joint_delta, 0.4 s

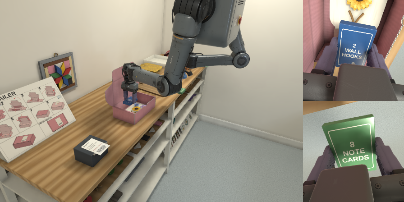R joints -31 13 -21 123 24 -90 1, 231 -195 992, 0 0 -100, 0 -100 0, 72. L joints 8 -3 -23 81 -12 -89 -55, 439 59 957, 0 0 -100, -100 0 0, 53. Torso joints 770. Base. Camera -234 1028 1586, 42 -78 -47, -87 -49 3

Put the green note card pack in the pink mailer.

R500500500499500501500490 L530498476342547630475490 B500500500
